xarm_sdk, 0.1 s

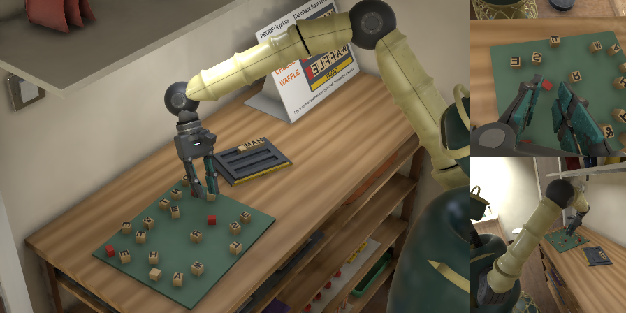R 696 15 97, -45 28 -85, 54 84 -1, 26. Base. Camera -11 1078 1150, 41 -69 -60, -86 -51 0
arm.set_servo_cartesian([696.4, 15.0, 96.6, -179.3, -31.9, 147.2])
arm.set_gripper_position(197)
base.move(0.0, 0.0, 0.0)

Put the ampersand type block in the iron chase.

arm.set_servo_cartesian([728.4, 73.0, 95.4, -180.3, -31.1, 123.7])
base.move(-0.1, 0.0, 0.0)
